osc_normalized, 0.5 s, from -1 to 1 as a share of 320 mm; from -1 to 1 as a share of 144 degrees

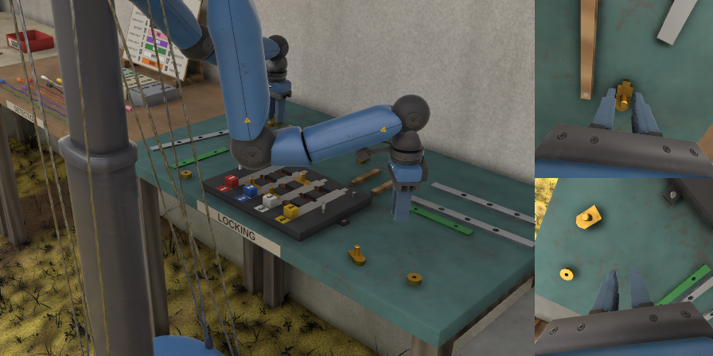R 321 -460 89, 0 0 -100, 67 74 0, 21. L 629 244 28, -1 0 -100, 0 100 0, 28. Base. Camera -714 -1145 769, 61 65 -44, 73 -69 0

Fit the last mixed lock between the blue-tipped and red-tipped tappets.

[0.000, 0.000, 0.000, 0.000, 0.000, 0.000, 0.55, 0.001, 0.000, -0.009, 0.000, 0.000, 0.000, 1.00, 0.000, 0.000, 0.000]
